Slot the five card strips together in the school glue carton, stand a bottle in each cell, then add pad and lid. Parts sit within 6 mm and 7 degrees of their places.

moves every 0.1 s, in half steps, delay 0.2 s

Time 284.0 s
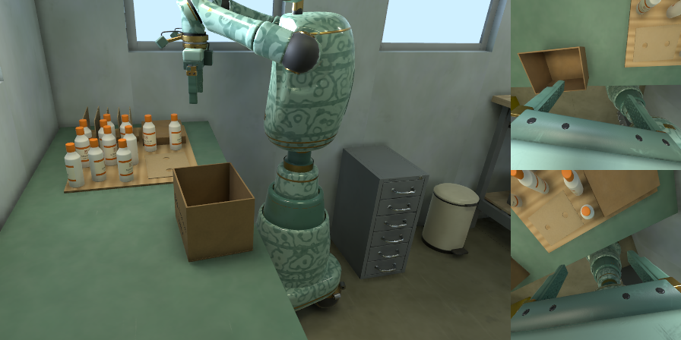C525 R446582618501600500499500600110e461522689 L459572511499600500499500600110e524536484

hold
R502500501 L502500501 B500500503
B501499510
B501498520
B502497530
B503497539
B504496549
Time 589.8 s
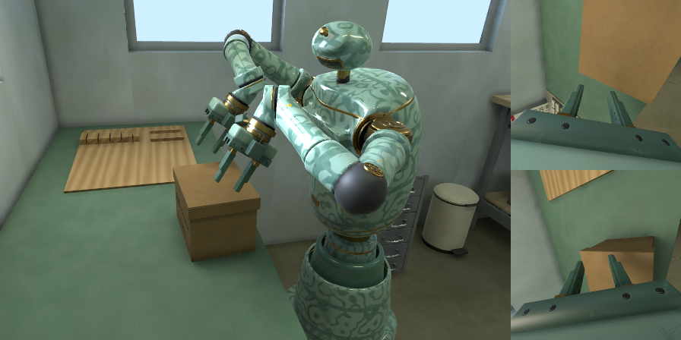C525 R467604502446583489577555533044e485544578 L485604446450583474580556523045e548580402

R509466533 L530466477
R505478521 L517478485
R503490509 L507490493
R502496504
hold
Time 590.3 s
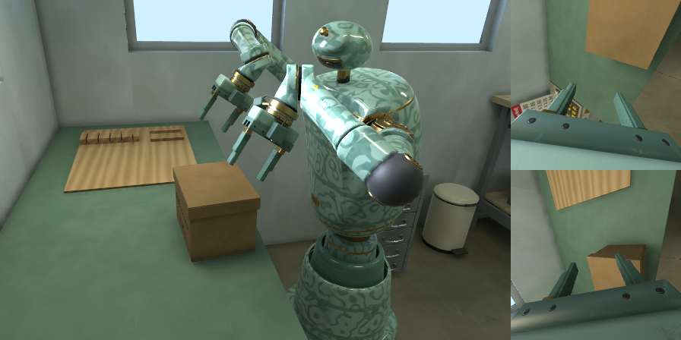C525 R470592513445583489577555533070e488538590 L495592439450583473580556523070e560574398

hold
hold
hold
L503500499
hold
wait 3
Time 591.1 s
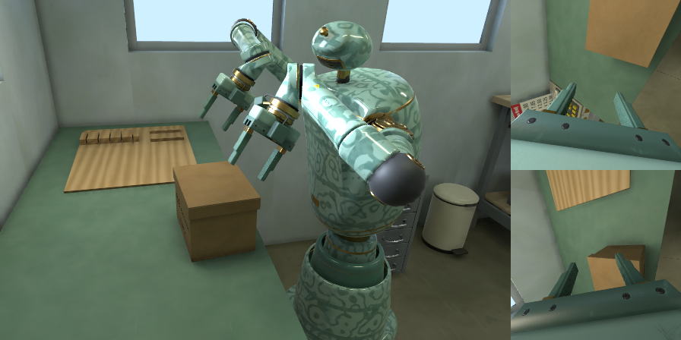C525 R470592513445583489577555533070e489538590 L495592439451583473580555523070e560574398

hold
hold
hold
hold
hold
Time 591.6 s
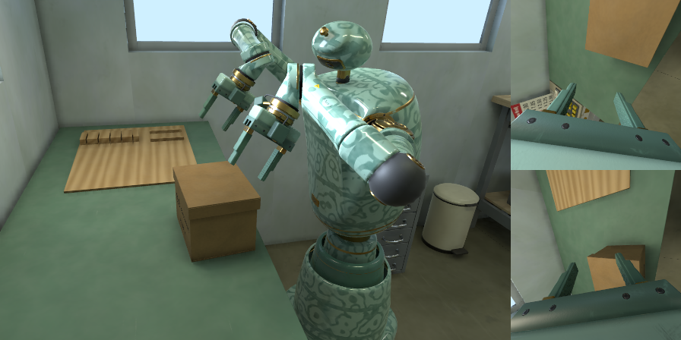C525 R470592513445583489577555533070e489538590 L495592439451583473580555523070e560574398

hold
hold
hold
hold
hold
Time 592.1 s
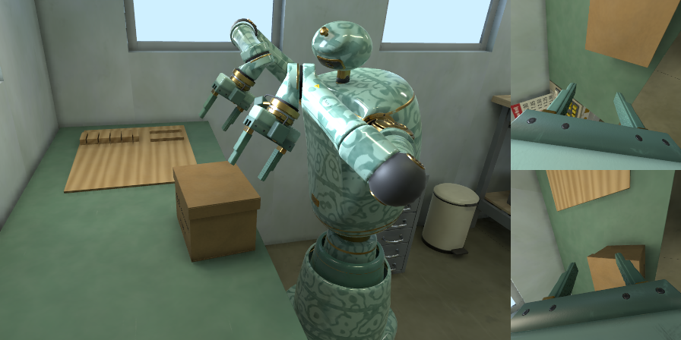C525 R470592513445583489577555533070e489538590 L495592439451583473580555523070e560574398

done
